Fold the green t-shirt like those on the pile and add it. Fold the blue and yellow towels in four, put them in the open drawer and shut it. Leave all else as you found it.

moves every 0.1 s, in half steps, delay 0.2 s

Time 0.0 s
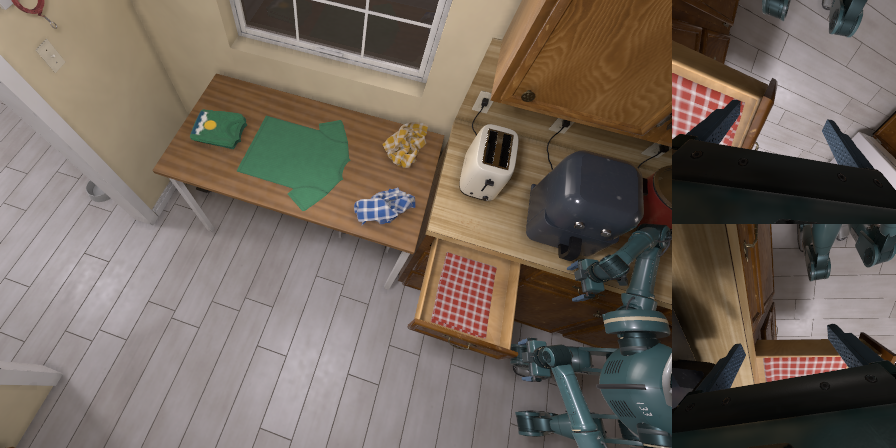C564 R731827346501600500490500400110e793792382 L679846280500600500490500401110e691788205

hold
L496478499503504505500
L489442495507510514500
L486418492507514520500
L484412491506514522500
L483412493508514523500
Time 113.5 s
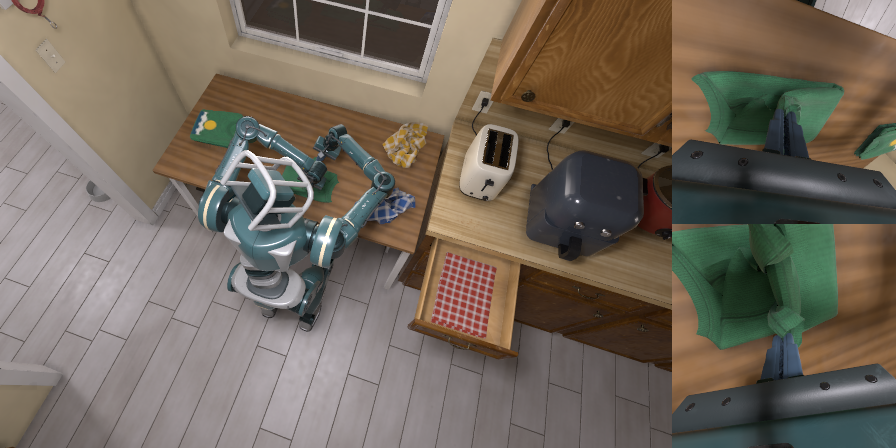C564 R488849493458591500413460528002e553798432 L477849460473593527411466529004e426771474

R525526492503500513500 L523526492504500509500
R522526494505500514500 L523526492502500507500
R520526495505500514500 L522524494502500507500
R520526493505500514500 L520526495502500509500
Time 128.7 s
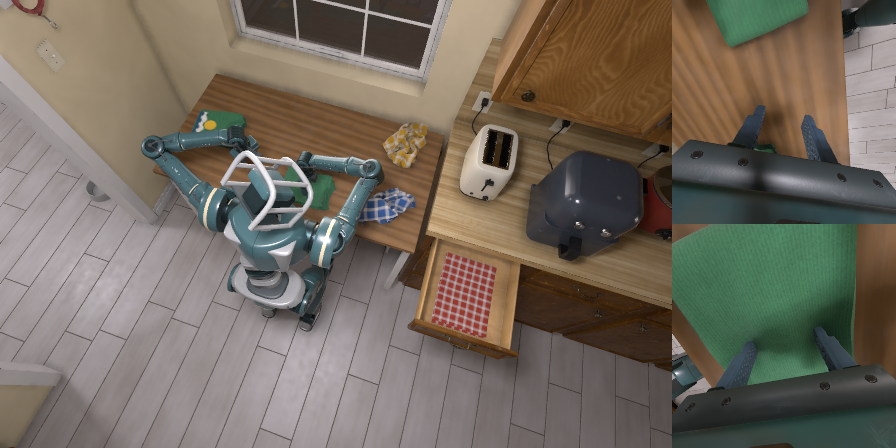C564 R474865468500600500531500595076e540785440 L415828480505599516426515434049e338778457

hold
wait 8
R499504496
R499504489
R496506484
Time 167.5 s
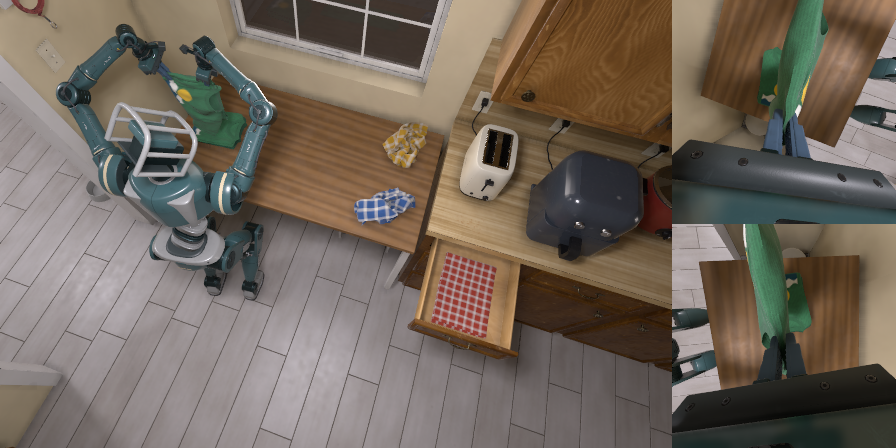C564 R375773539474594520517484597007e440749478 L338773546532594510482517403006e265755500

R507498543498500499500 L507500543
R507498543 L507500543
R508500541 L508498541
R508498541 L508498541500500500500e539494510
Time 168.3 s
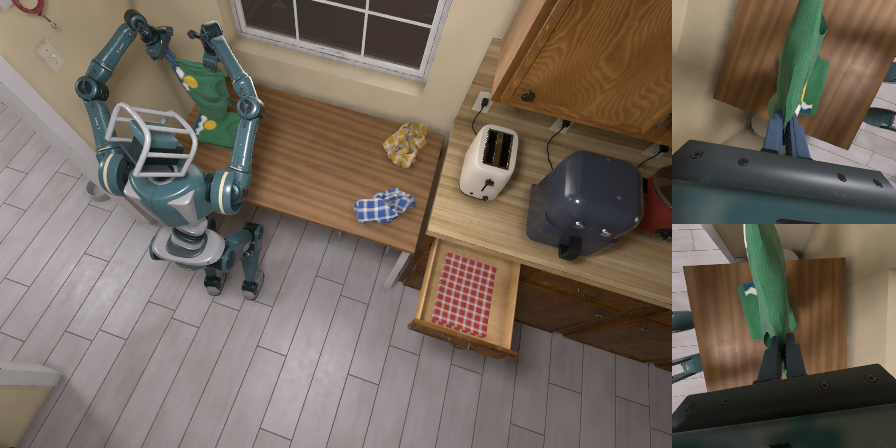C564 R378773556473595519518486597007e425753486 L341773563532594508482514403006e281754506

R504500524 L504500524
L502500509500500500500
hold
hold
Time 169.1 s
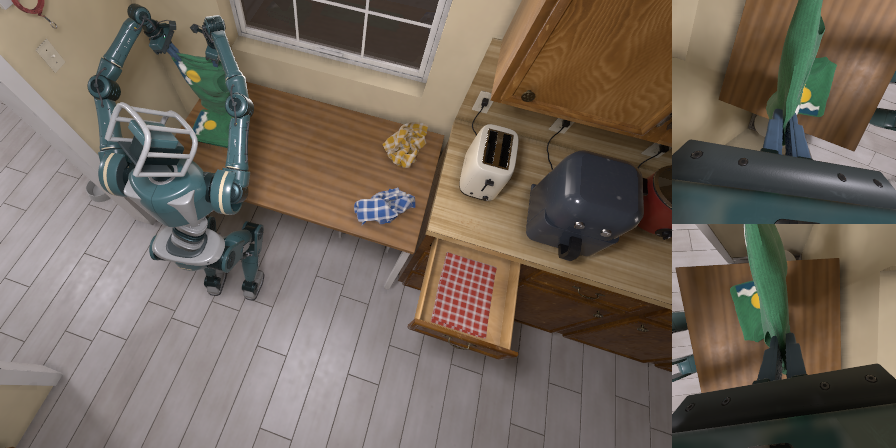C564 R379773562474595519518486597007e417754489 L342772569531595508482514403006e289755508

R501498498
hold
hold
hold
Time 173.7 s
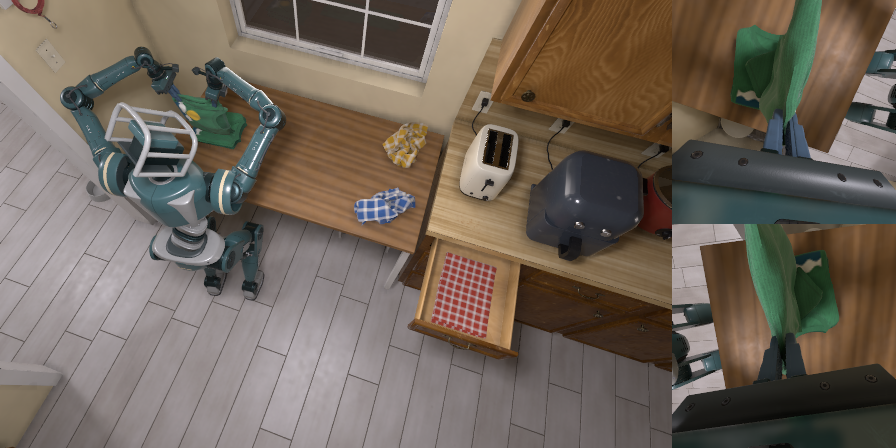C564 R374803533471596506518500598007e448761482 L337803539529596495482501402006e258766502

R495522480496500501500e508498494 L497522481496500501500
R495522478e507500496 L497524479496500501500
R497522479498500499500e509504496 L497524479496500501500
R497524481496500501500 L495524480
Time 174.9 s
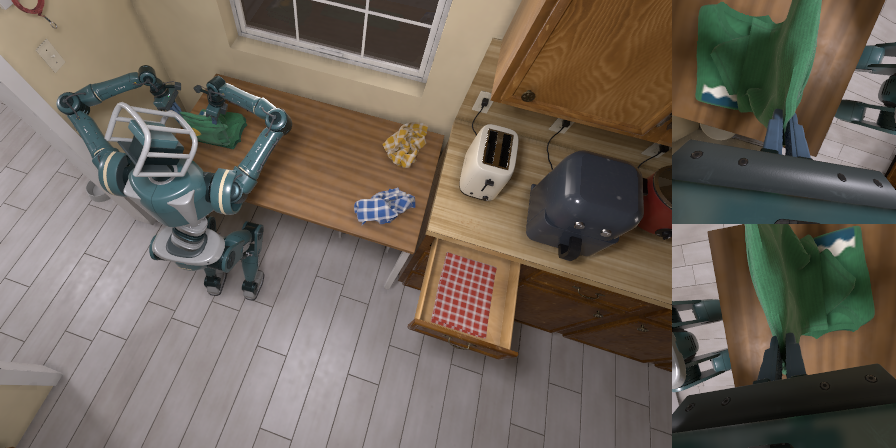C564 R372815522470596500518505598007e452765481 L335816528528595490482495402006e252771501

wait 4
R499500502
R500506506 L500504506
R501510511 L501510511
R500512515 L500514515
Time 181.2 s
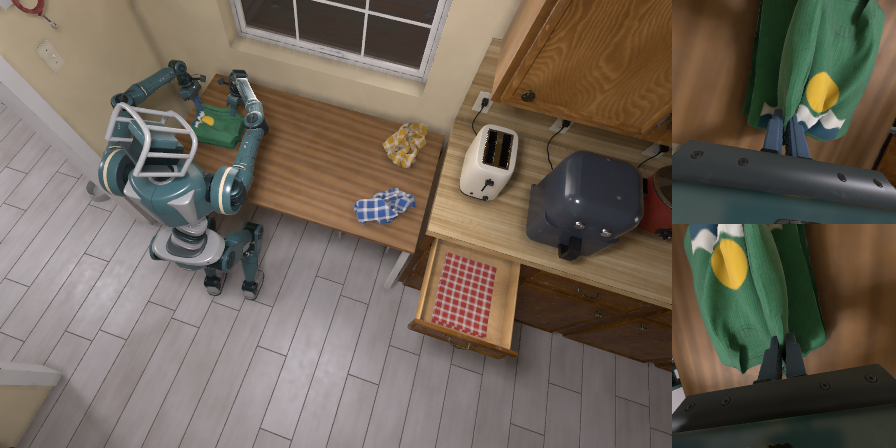C564 R379847561468593485518522596006e423792500 L342847568525593474483478404006e288790519

hold
R500500500
hold
hold
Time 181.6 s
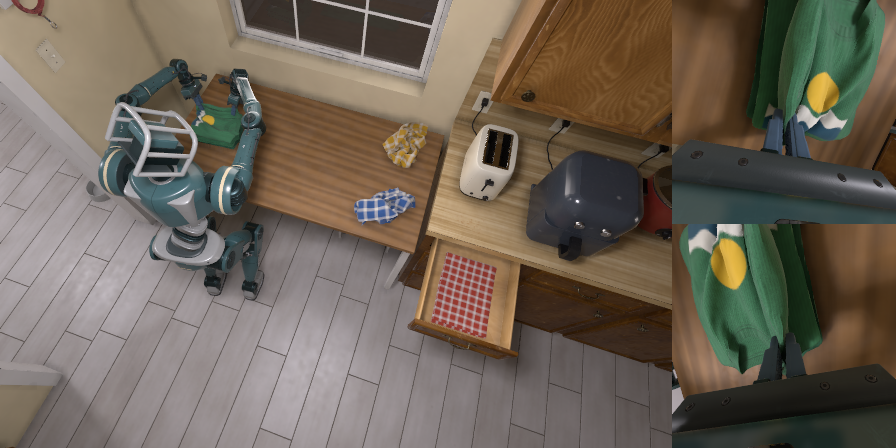C564 R380847563468593485518522596006e422792500 L343847570525593473483477404006e290791519

hold
R501500504500500500510 L499500504502500499509
R502500509502498501517 L500500506504500499518
R501502511506498500500 L501500511506500500500
R501502513508500500512 L503502513509500498513
R503502513509500498500 L503502513511500499500
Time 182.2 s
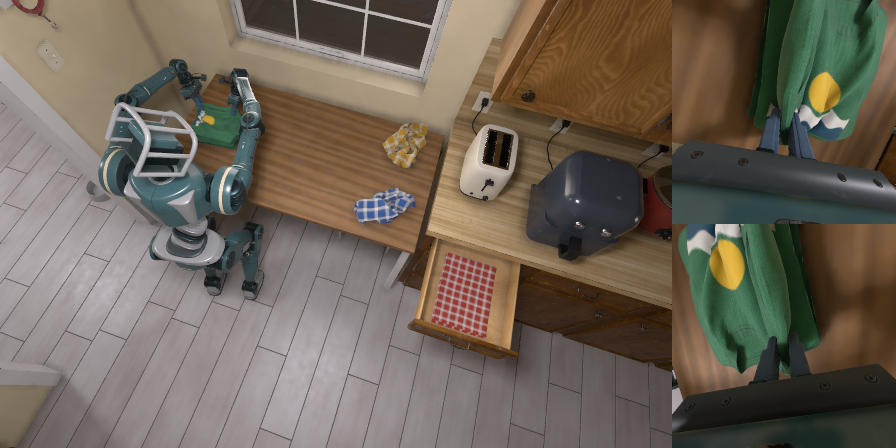C564 R380848564468594486517520596023e420792500 L343848571525594476482480404024e290791519

R503502513509500498500 L501502511511500499500
R502502515511500499500 L503502513511500499500
R504502518513500499500 L502502517511500497500
R504502518513500497500 L503502519511500497500
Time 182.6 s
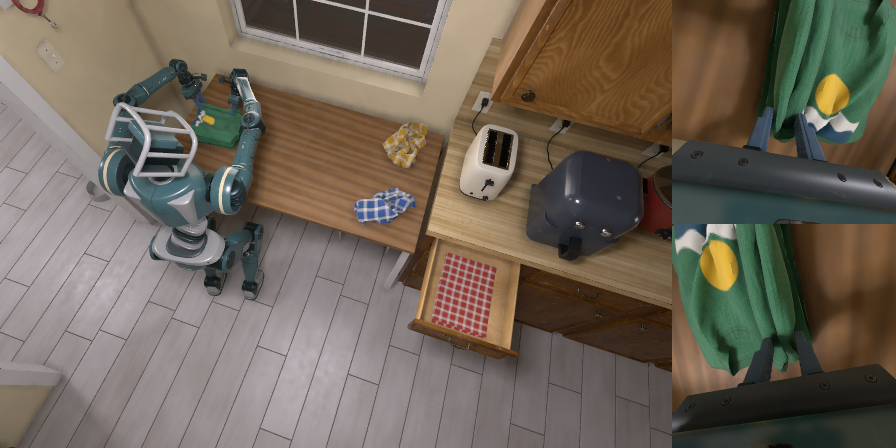C564 R380848567469595493517513598029e422792500 L343848574527595483482488402029e288790519

R504502518513500497500 L503502519513500497500
R502502517511500497500 L504504518513500499500
R504502518511500497500 L502504517513500499500
R501502519513500499500 L502502517513500497500
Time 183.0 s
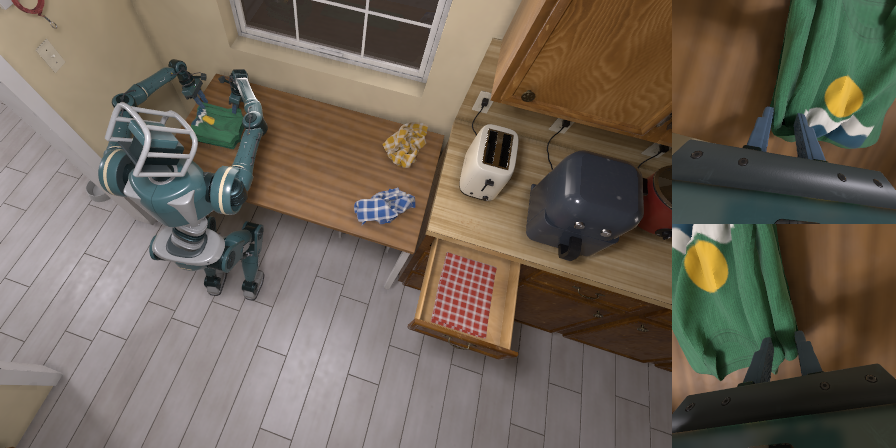C564 R381849571471596502518504598029e423791499 L344849578528596492482497402029e287790519

R504502518513500499500 L504502518513500497500
R504502518513500497500 L504502518511500497500
R504502518513500497500 L504502518511500499500
R504502518513500499500 L502502517513500499500
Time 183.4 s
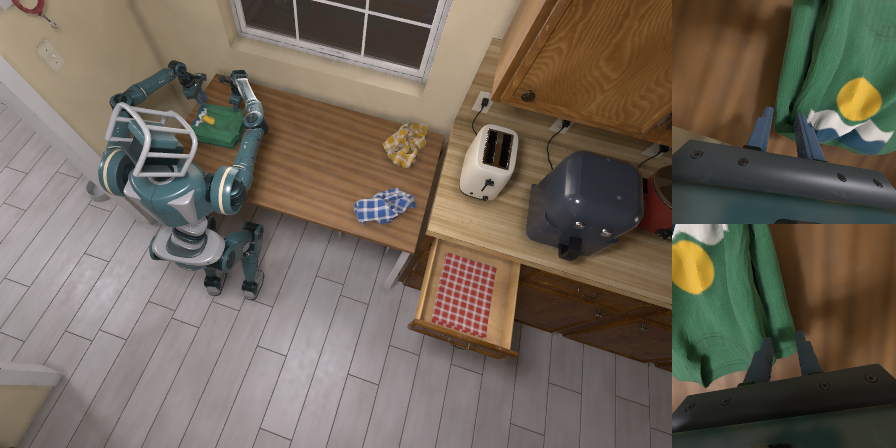C564 R382849574472595509518495598029e425791499 L345849581530595500482505402029e285790519

R504500518511500499500 L504500518513500497500
R501488511511502497500e507482498 L501488511511500497500e488484499
R499474504511500497500 L499474504509500498500e486476496
R500466500509500498500 L500466500509500498500
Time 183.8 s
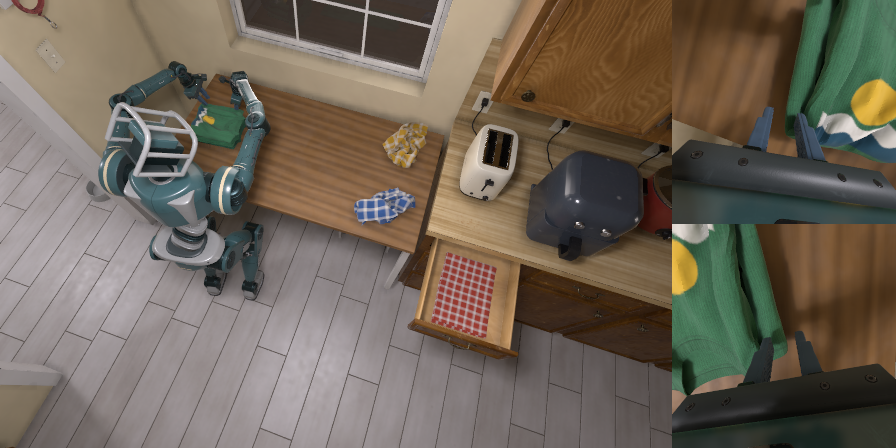C564 R382849578474595519518485597029e426790499 L345849585532594509482515403029e284789518

R501466496508500500505 L501466496509500498505
R496464482 L497466481
R495460465500500500509 L493460465500498500506
R493458457 L493458457
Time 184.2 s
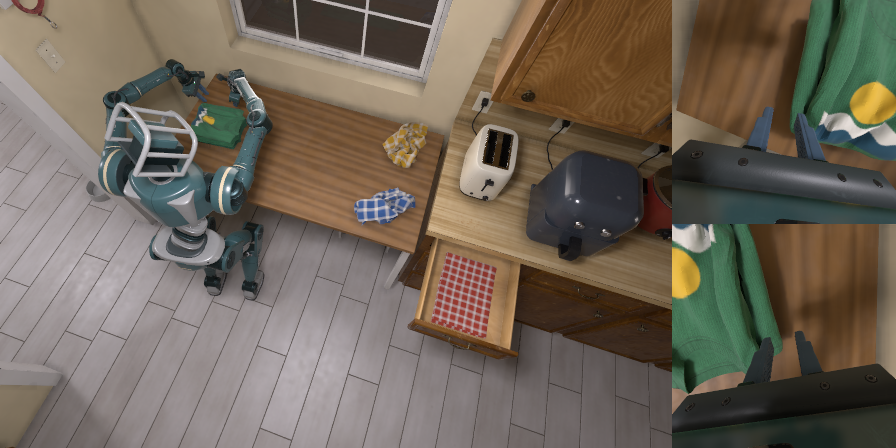C564 R382842577474594524518480596034e432784497 L345842584533593514482521404034e279784517

R493458457498500499505 L493458457498500501505
R491458456498500501500 L493460457
R491458456498500501505 L493458457498500499505
R493458457498500501500 L493458457
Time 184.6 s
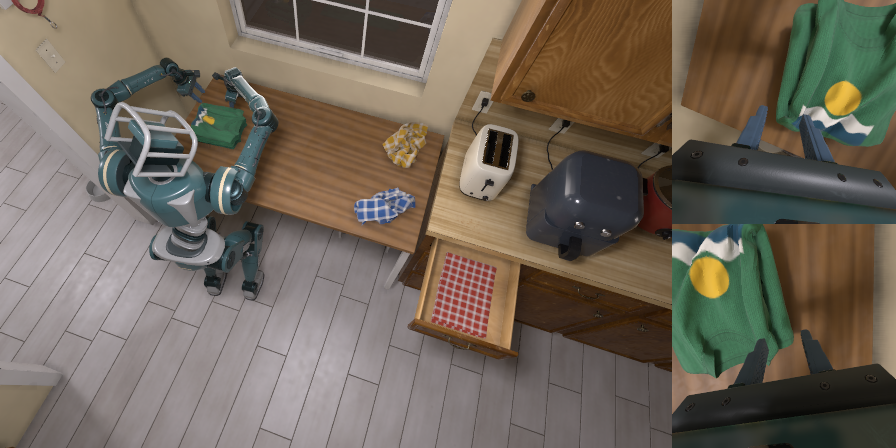C564 R381833568475594524518480596045e438776493 L343833575532594514483520404045e271778513

R491458456498500501505 L493458457496500499505
R493458457496500499500 L493458457
R494462461 L492462459498502501500
R494476476 L497478474
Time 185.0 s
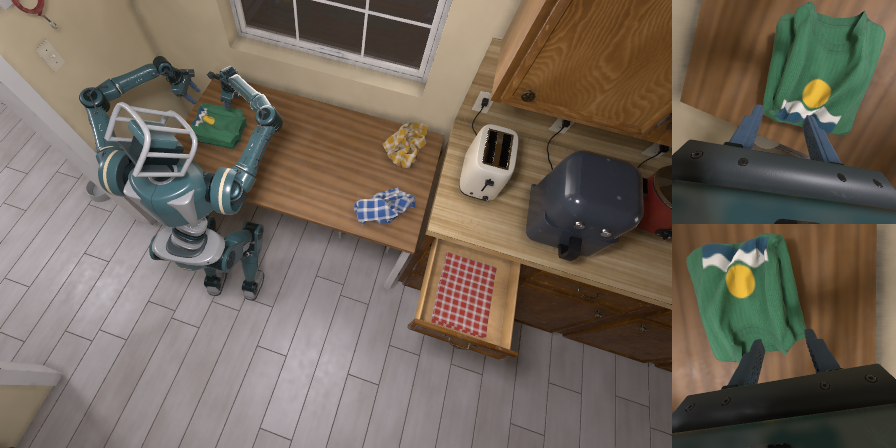C564 R379824559474594522518482597055e442770489 L342824566532594512483519403055e265773509

L498492491
R500500500499500502500 L500500500
hold
hold
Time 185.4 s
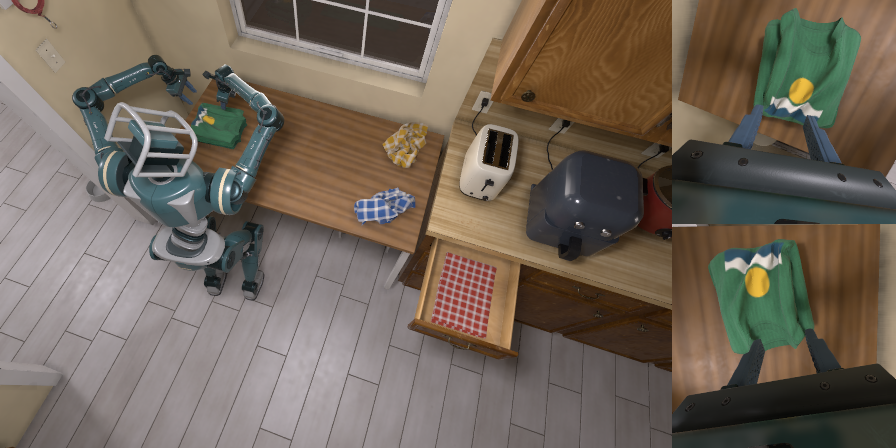C564 R378820555474594522518483597055e444768487 L341820561532594511482518403055e263772508

R495518497496500501505 L497518495496500499506
R489536493493500504511e496512507 L494536490492500500511
R486544490491498504500 L492544490490500499500
R489542489491498504507 L492542490490500499505
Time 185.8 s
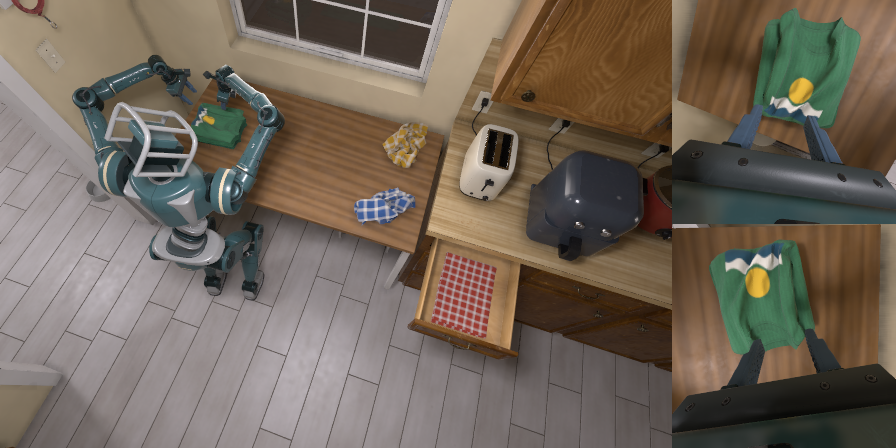C564 R377822554473594520518485597059e443769488 L340822560532594510482516403065e263774508

R489542489491500504500 L493542488490500497500e494512500
R487542488493500504506 L493542488490500497506e497514503
R487542488493500504500 L495540488490500499500
R487542488491500504505 L493542488490500499505
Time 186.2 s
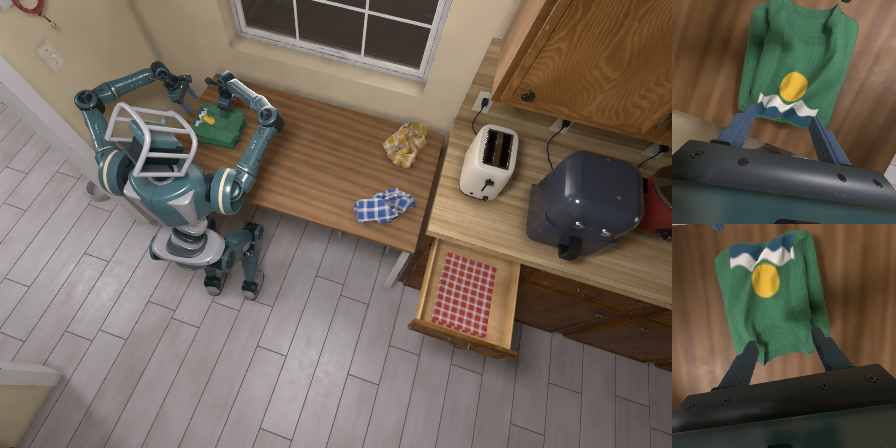C564 R375832552470595513518492598075e443774490 L339832558533594503482509402075e262777509

R489542489490500506500 L493542488490500499500
R489540489493500504500 L492542490490500499500
R493540494495500503500 L495538495
R499538498 L499536498
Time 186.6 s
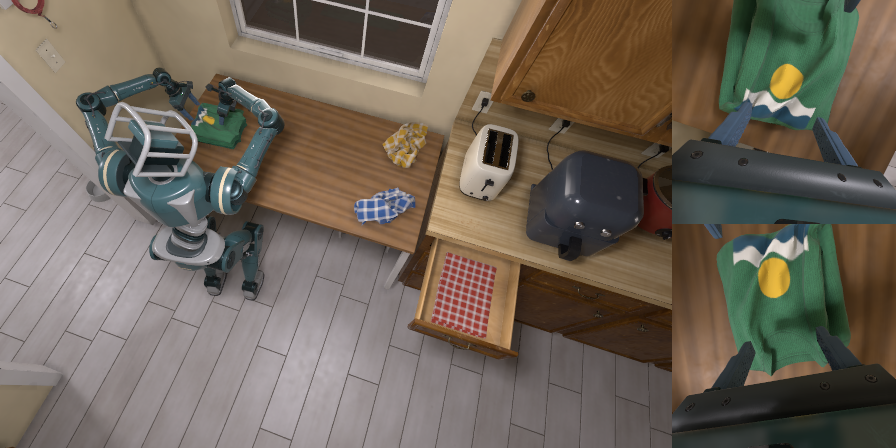C564 R372842549467594507518499598082e442779492 L337842555533594494482500402082e261782510

R502536501 L500536500
R502534501 L500534500
R500522500 L500522500
hold
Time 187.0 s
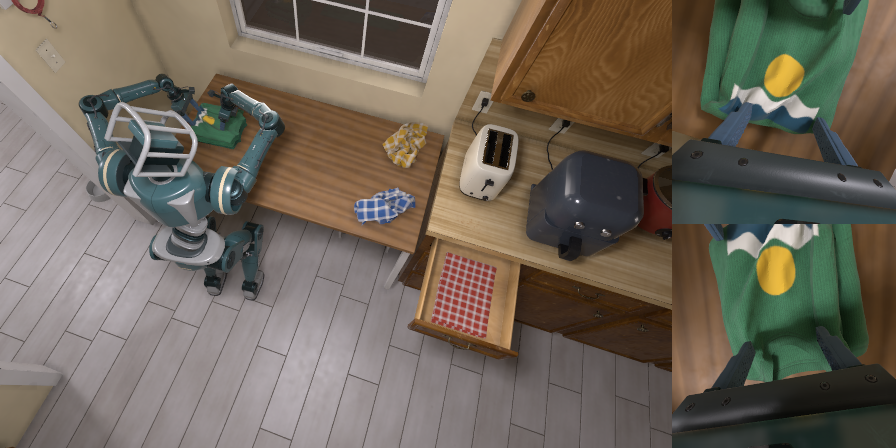C564 R372849549466594506518501598082e442784493 L337849555534594494482500402082e261785510

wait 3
R500500500 L500500500
R498502499 L502502501
R498504501 L502504501
R498506501 L502506501
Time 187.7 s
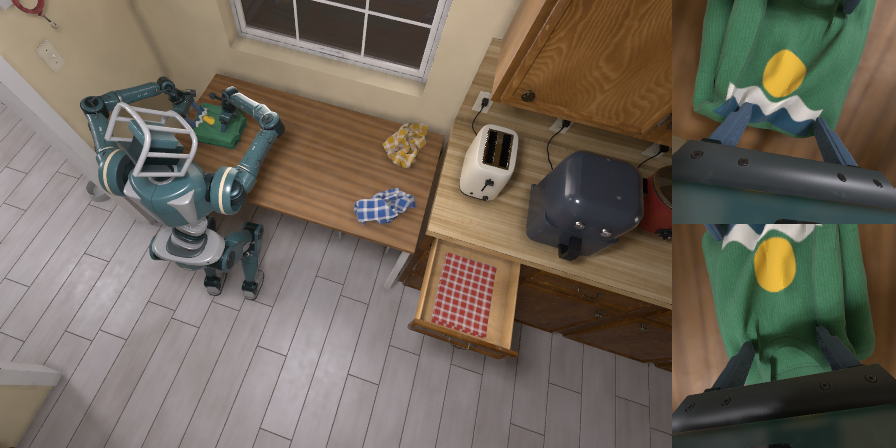C564 R371851548466594506518500598082e442784493 L337851555534594494482500402082e261786510

R498506499 L502506501
R498506499 L502506499
R498506499 L502506499
hold
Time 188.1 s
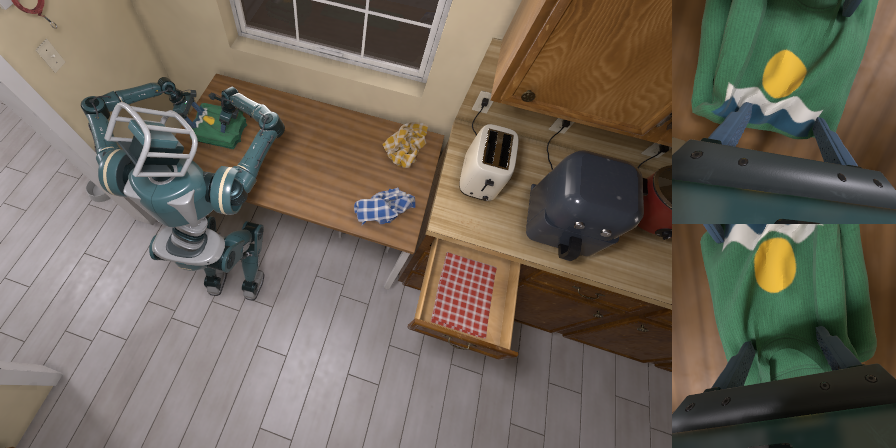C564 R371852549466594506518500598082e442785493 L338852555534594494482500402082e261786511

R498504501 L502504501
R498504501 L502506501
R498506499 L502506501
R498506499 L502504499
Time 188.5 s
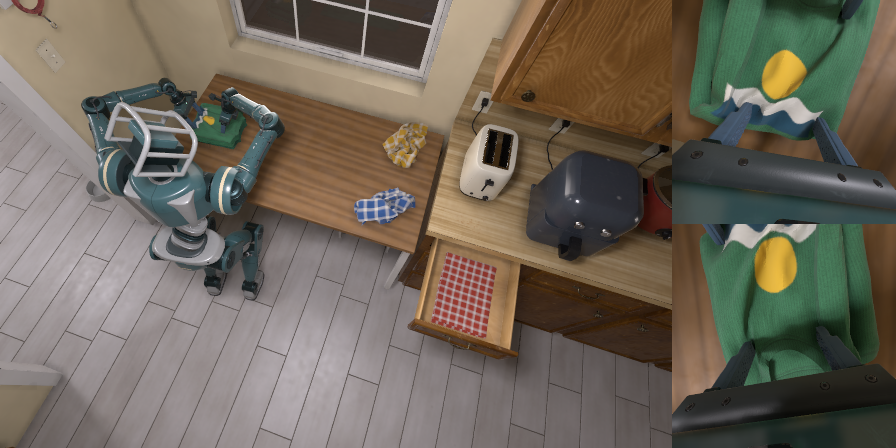C564 R371853549466594506518500598082e441785493 L338853555534594494482500402082e262787511

L502504499
R499504502 L502506501
R498506501 L500506500
hold
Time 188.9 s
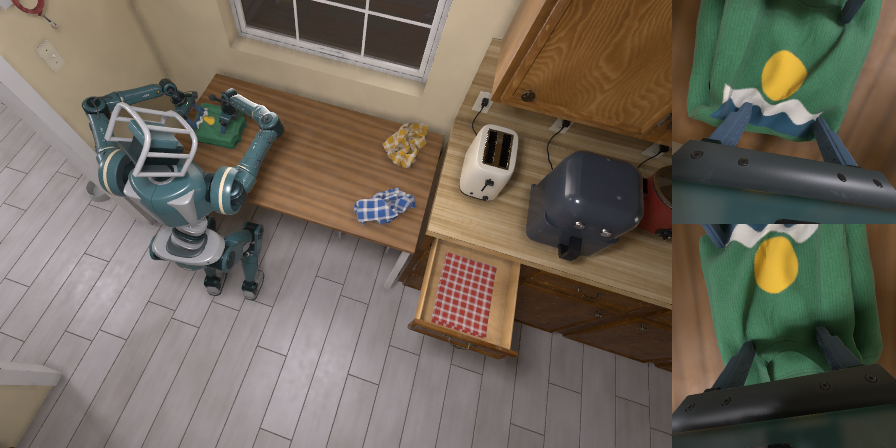C564 R370854549466594506518500598082e441786494 L338853555534594494482500402082e262787511

R500504500 L500502500
R500502500
hold
hold
hold
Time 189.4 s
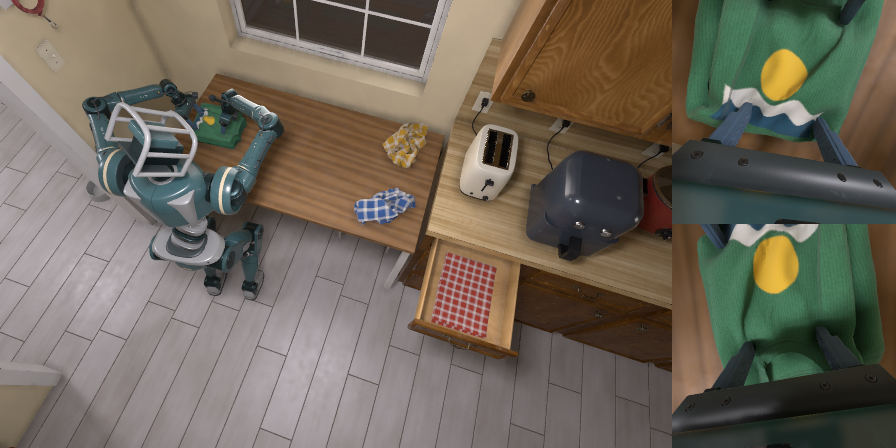C564 R370854549466594506518500598082e441786494 L338854555534594494482500402082e262787511

R499504502 L502504501
hold
hold
R498502499
R498504499 L500504500
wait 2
L502504501
R498504501
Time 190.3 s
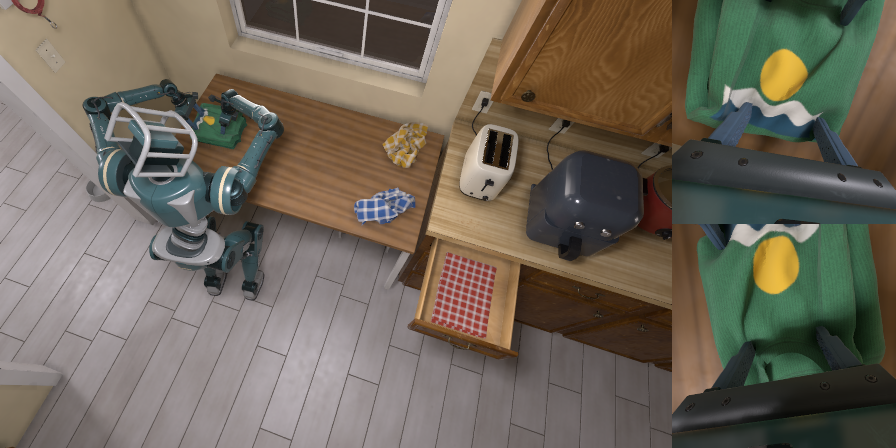C564 R370855549466594506518500598082e441786494 L339854555534594494482500402082e262788511

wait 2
R500504500
hold
R498506499496500501500 L501504498496500499500
R498506499494500500500 L501506498492500500500
L502506501
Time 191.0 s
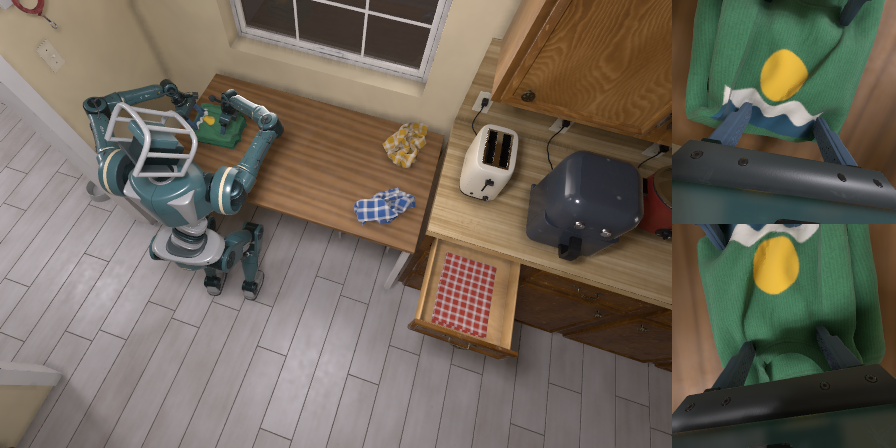C564 R370855549466594505518501598082e440787494 L339854555533594494482500402082e262788511

L502504501
hold
hold
hold
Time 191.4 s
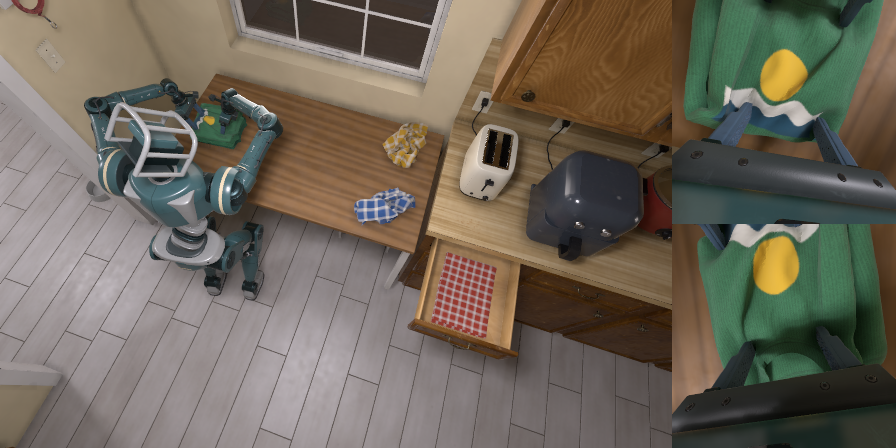C564 R370855549466594504518503598082e440787494 L339854555533594491483497402082e263788512

R500504500498500501504 L500504500500502500505
R499504502 L502506501
R499506504498500499508 L501504502498500499508
R500506506 L500504506
R500506506500500500505 L500506506498500499505
R500506506 L502506507
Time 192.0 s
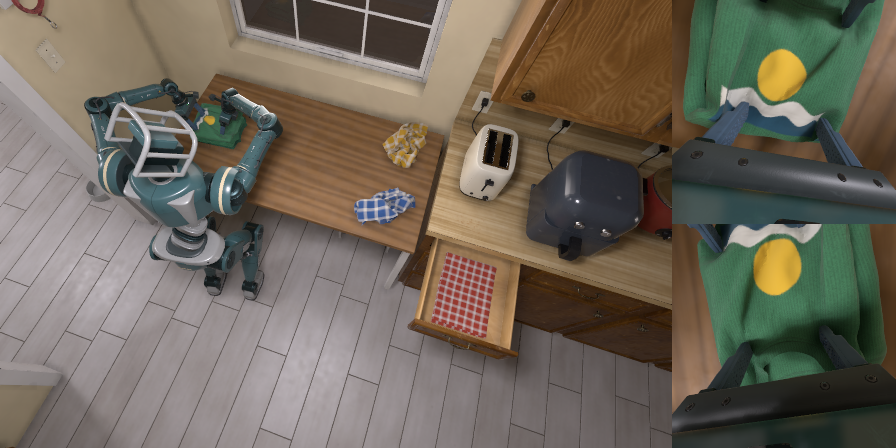C564 R370855549466594503518503598090e439787495 L339854555533594491482497402090e264788512

R502506507500500500505 L502506507500500500505
R502506509 L502506509
R502508509498500499504 L500506508500500500505
L500506506
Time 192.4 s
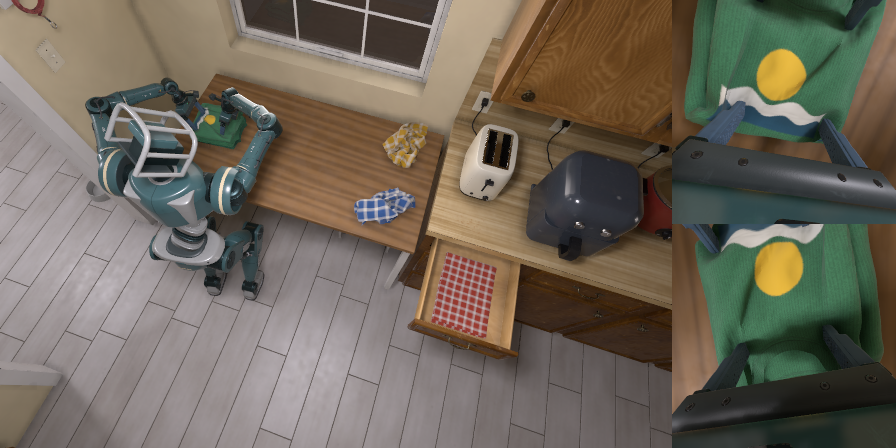C564 R370855550466594504518503598099e439787495 L339854556534594491482497402099e264788512

R502506507498500499505 L500506506499500502504
R502506509 L502506509
R502508509
hold
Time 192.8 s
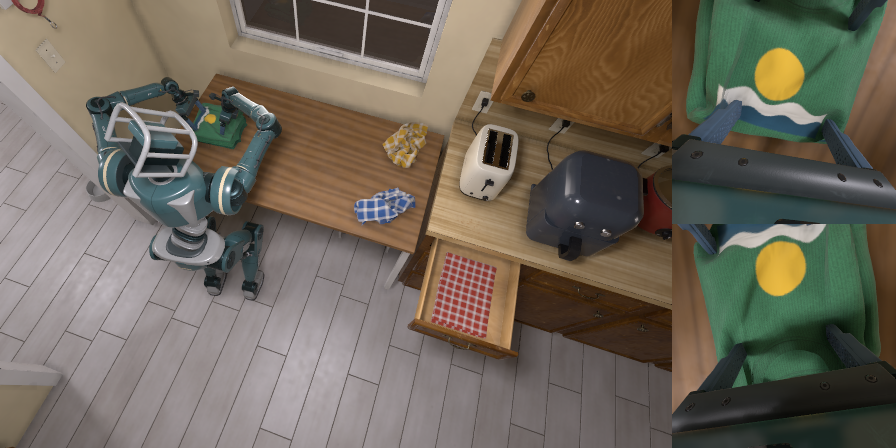C564 R370855551466594503518503598107e438788495 L339854557533594491482497402107e265789513

R503506503 L501506504498500499500
hold
hold
hold
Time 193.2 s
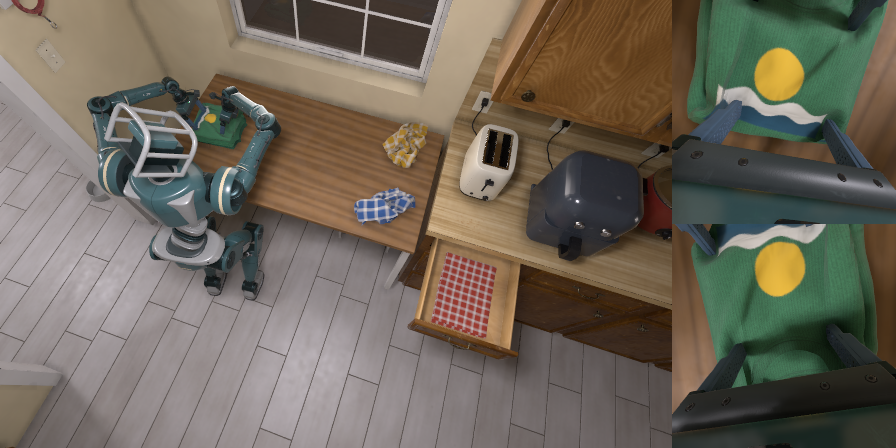C564 R370855552466594503518503598107e438788495 L339854558533594491482497402107e266789513

R501484502 L499482502
R501458502 L499458502
R502442501 L500444500
R503442495500498500500 L501442498502502501500
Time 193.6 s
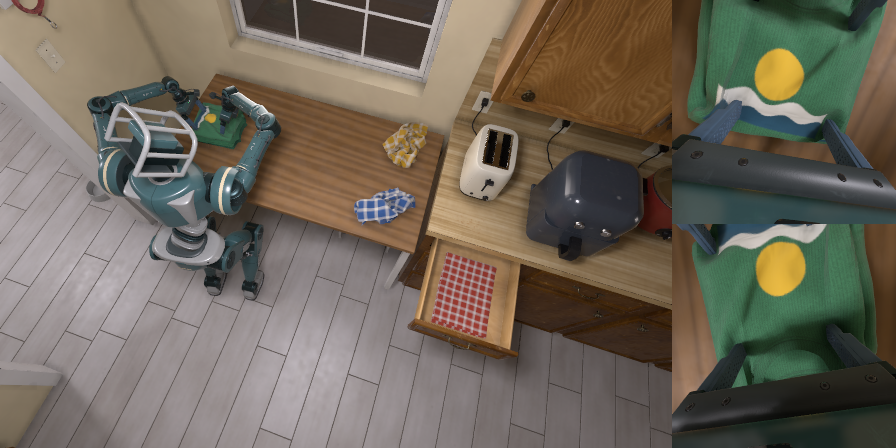C564 R370852552466594503518504598107e438786495 L339852558533594490482496402108e266787513

R514452479503490495500 L500452485505510503500
R525464459506482491500 L499462473509522506500
R532468449507478488500 L499468467511528507500
R535468447507476488500 L501468465512528507500
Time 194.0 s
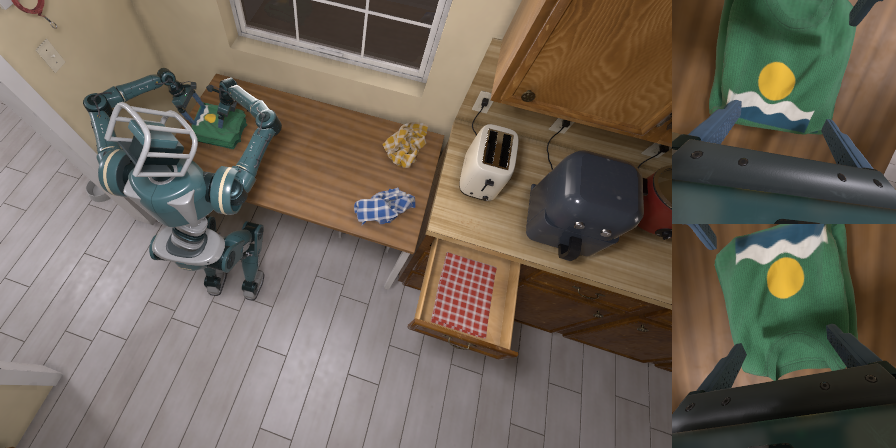C564 R372841549468595503513501599107e442780492 L339841556531595491477498403108e264782511

R534468449507476488500 L501468465512528507500
R534468449507476488500 L499468467511528507500
R535468447507476488500 L499468467511528507500
R534468449507478488500e530468467 L499470467510526509500e497472489
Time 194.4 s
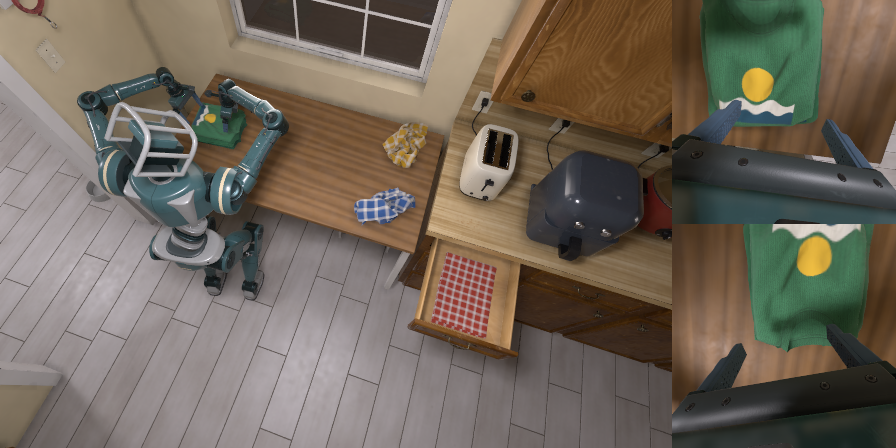C564 R380834538477597504495495600107e450773486 L339834548524597494457505410108e262777509

R534468449507478488500 L501470467512526509500
R532468449506478487500 L501468467512528507500
R532468449506476487500 L501466467511528507500
R534468449506476487500 L501468467511528507500
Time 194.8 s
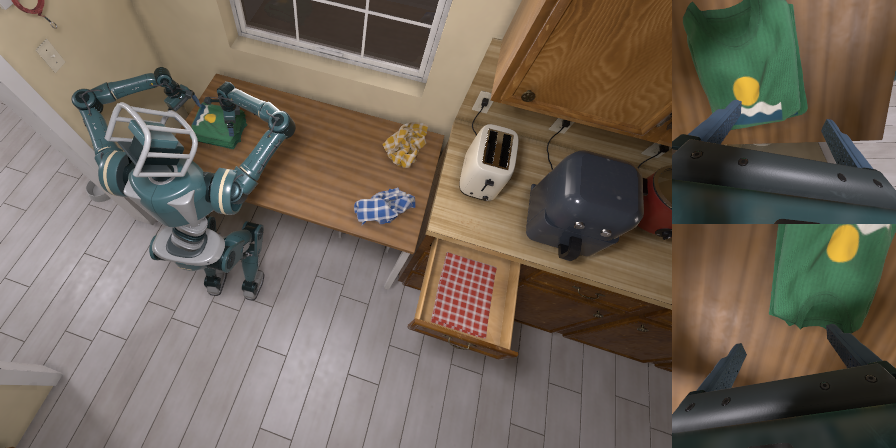C564 R388826525486599507476490596107e457767478 L339826540517599499437510423108e261772507

R534466449507478488500 L501468467512528509500
R531470452507480489500 L500470469511524507500
R520482470504486493500 L499482479505516503500
L500494494501506502500
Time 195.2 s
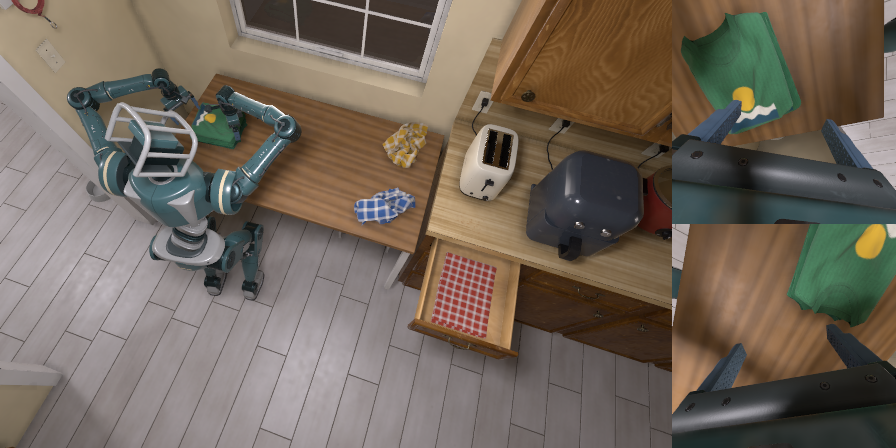C564 R394820516492599510460488591107e463764470 L339820534512599504423512437108e261768505

hold
hold
hold
B500499500
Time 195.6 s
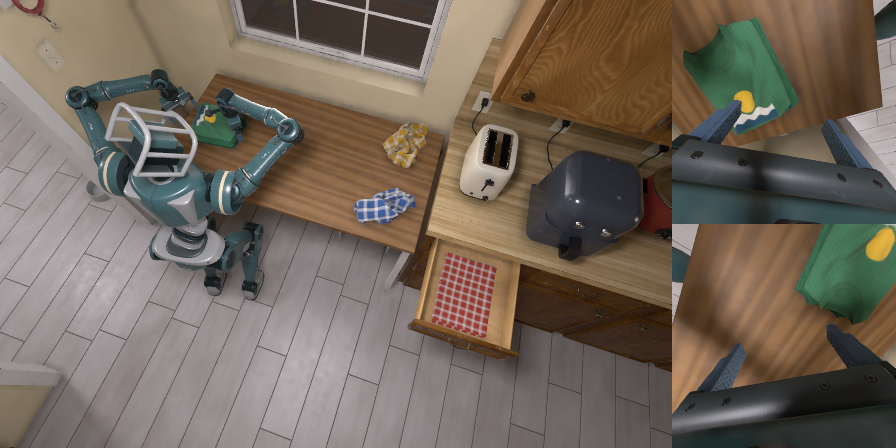C564 R396818513494599511456488589107e464763469 L339818532511599505420512441108e261767505

B499496499
R500500500 B499493499
B499491498
B499489498
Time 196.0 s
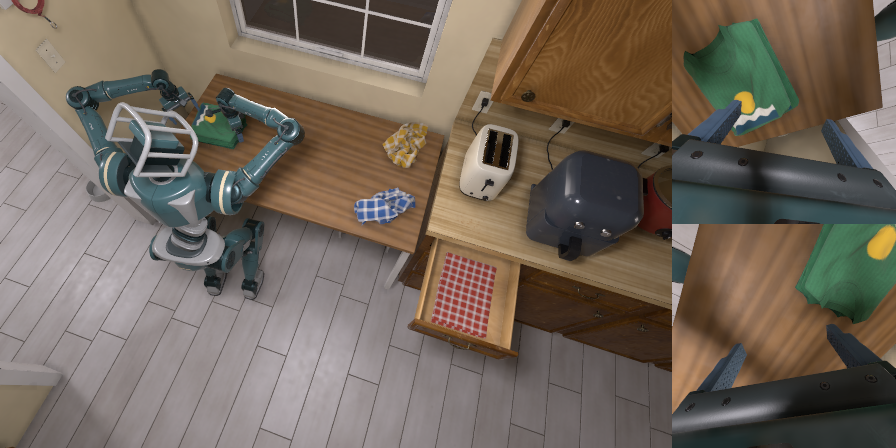C564 R398818513494599511456488589107e465763468 L340818532511599505420512441108e263767505

B499486497
B498483496
B498481496
B498479496
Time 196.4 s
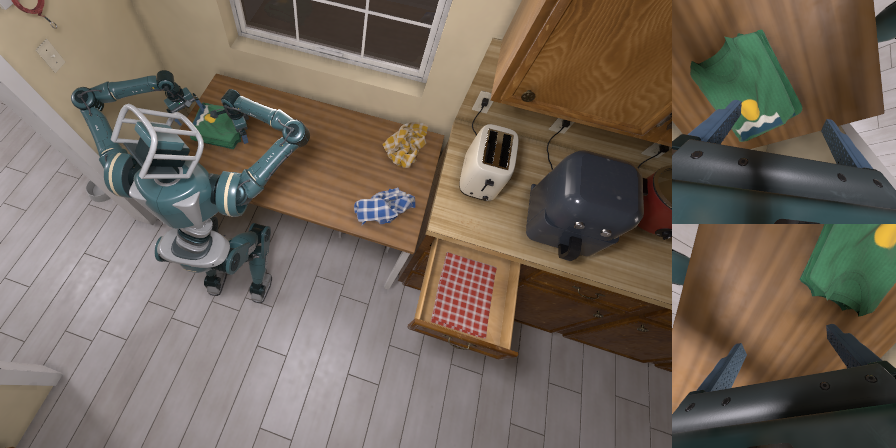C564 R404818511494599511457488590107e471763465 L347818530511599505420512441108e269767504

B498477495
B497475495
B497473494
B497471494
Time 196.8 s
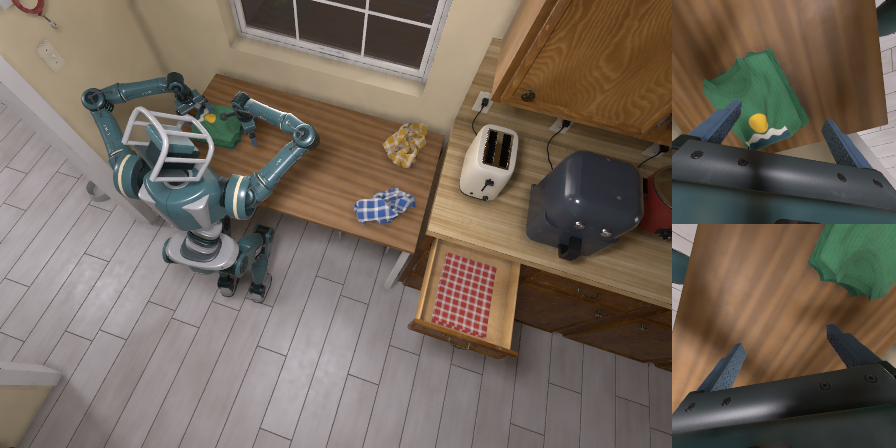C564 R415818507495599511459488590107e482763461 L358818528511599505419512443108e280767502

B497469493
B496467493
B496466493
B496465493
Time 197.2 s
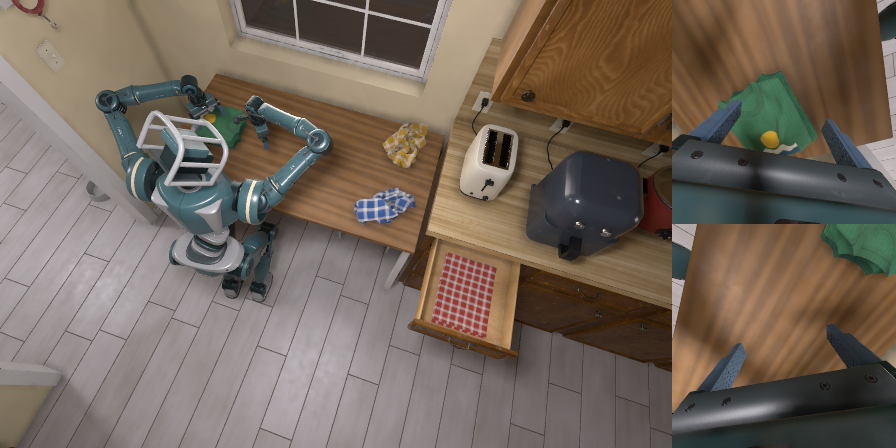C564 R429818502495599511460488591107e495763455 L373818524511599505418512444108e294767500

B496464493
B496462492
B496461492
B496461492
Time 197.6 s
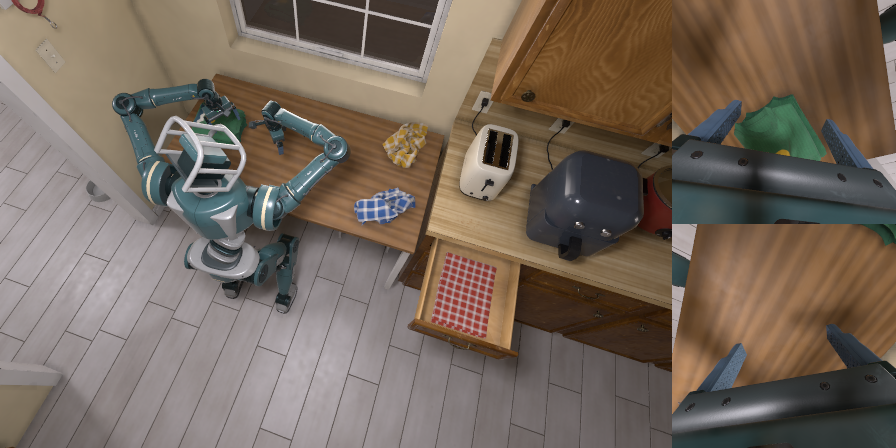C564 R446818496495599511462488592107e511763447 L390818519511599504417512446108e311767497

B495461492
B495460491
B496460491
B496460492
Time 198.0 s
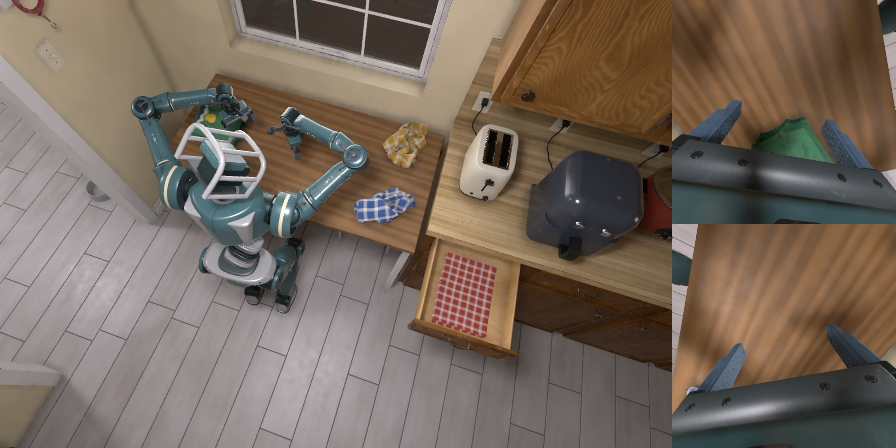C564 R467818488495599511465488593107e528763438 L412818512511599504415512448108e330767493

B496460492
B495460492
B495460492
B496461492
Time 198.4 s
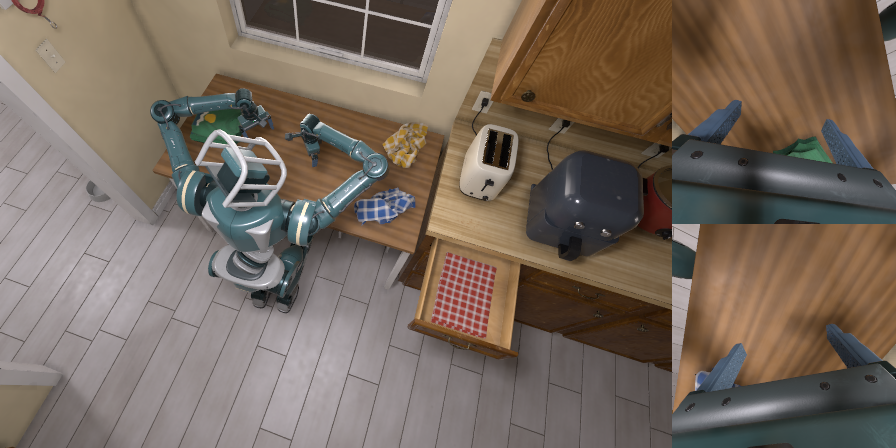C564 R483818481495599511467488594107e545763429 L429818507511599504414512450108e348767489

B496462492
B496463492
B496464492
B496465493
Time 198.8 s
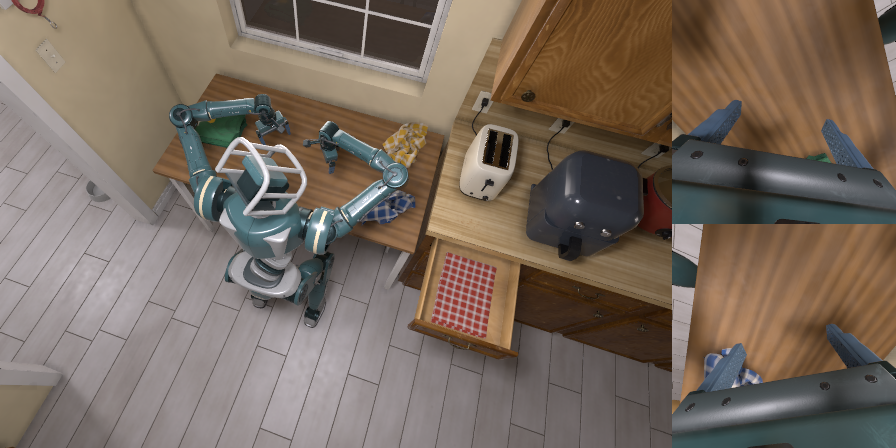C564 R501818473496599511469488594107e562763420 L447818500511599504413512452108e366767484

B496467493
B497469493
B497470494
B497472495
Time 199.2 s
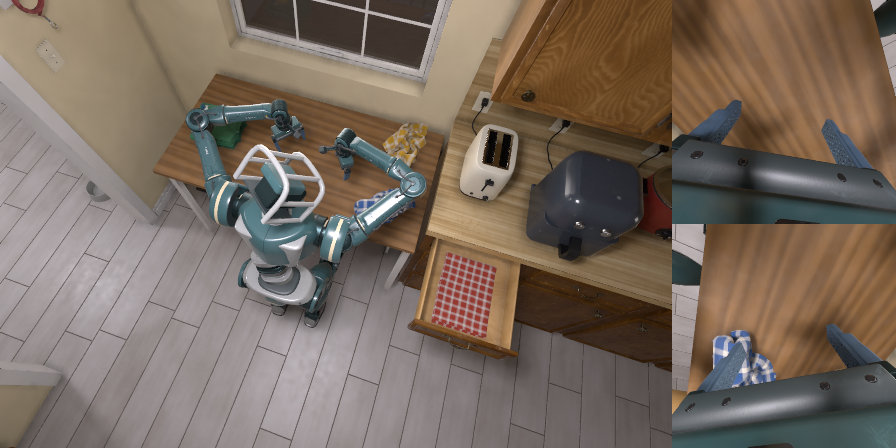C564 R518818465496599512472488595107e576763411 L464818493511599503412512454108e381767480

B497473495
B497476494
B498478495
B498480496
